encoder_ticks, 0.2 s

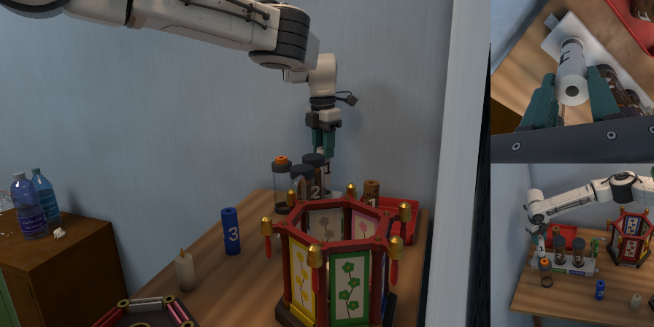R joints -42 74 -96 56 79 -76 -123, 610 596 174, 0 0 -100, 69 -72 0, 35. Torso joints 593. Base. Camera 701 -395 490, -29 90 -32, 96 28 -9
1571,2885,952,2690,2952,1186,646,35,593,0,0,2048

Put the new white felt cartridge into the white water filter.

1549,2857,950,2641,2942,1212,625,0,593,0,0,2048
